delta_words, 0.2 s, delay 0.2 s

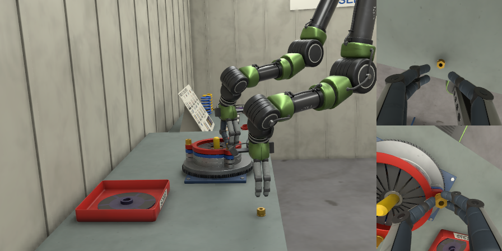R 126 390 1516, 3 99 -11, 39 -11 -91, 11, tips 0 -13 144, 12 11 145, -12 17 146. L 180 439 1176, 0 100 -8, -1 8 100, 34, tips 0 26 146, 12 -26 146, -12 -25 146. Base. Camera 519, -1 20 98, 100 6 0

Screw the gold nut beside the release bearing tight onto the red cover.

R right 3 up 1 tipaway 1 cw 63 close 11t500517492i500488494m500479491 L right 0 close 1t500499500i500500500m500499500 B500500500
